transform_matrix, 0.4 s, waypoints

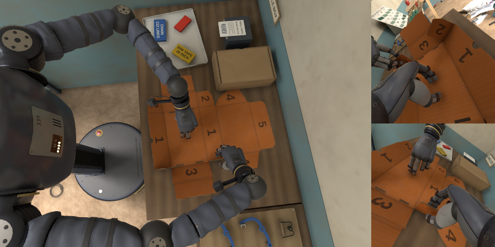R 620 -107 56, -17 -1 -98, -4 100 0, 19, tips 15 28 124, 23 61 125, 7 61 125, -10 40 66, -22 39 59. L 490 40 18, 2 1 -100, -17 99 0, 30, tips 15 -24 124, 24 -68 125, 6 -70 125, -10 -40 66, -22 -39 59. Base. Camera 474 -149 902, 3 23 -97, 99 -12 0
right matrix: -0.984 -0.043 -0.173 0.620 -0.042 0.999 -0.007 -0.107 0.173 0.001 -0.985 0.056; gripper: 0.019; thumb: 0.015 0.028 0.124; index: 0.023 0.061 0.125; middle: 0.007 0.061 0.125; ring: -0.010 0.040 0.066; little: -0.022 0.039 0.059
left matrix: -0.985 -0.171 0.019 0.490 -0.170 0.985 0.006 0.040 -0.020 0.003 -1.000 0.018; gripper: 0.030; thumb: 0.015 -0.024 0.124; index: 0.024 -0.068 0.125; middle: 0.006 -0.070 0.125; ring: -0.010 -0.040 0.066; little: -0.022 -0.039 0.059
base: 0.000 0.000 0.000

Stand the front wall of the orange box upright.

right matrix: -0.984 -0.042 -0.171 0.621 -0.041 0.999 -0.007 -0.108 0.171 0.000 -0.985 0.054; gripper: 0.000; thumb: 0.017 0.046 0.119; index: 0.022 0.053 0.123; middle: 0.006 0.054 0.122; ring: -0.010 0.040 0.062; little: -0.021 0.039 0.057
left matrix: -0.985 -0.171 0.019 0.489 -0.171 0.985 0.011 0.040 -0.021 0.008 -1.000 0.016; gripper: 0.034; index: 0.024 -0.074 0.126; middle: 0.006 -0.069 0.126; little: -0.021 -0.039 0.058
